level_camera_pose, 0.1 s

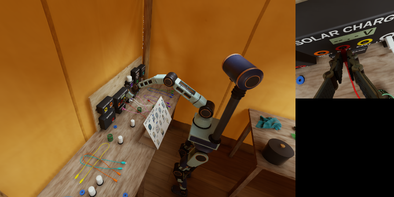R -195 1012 1243, -50 83 22, 39 0 92, 12. Base. Camera 1184, 3 61 79, 100 -5 0
R451753561450583522539500592012 B500500500

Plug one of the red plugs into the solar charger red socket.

R449753562449583523540499592000
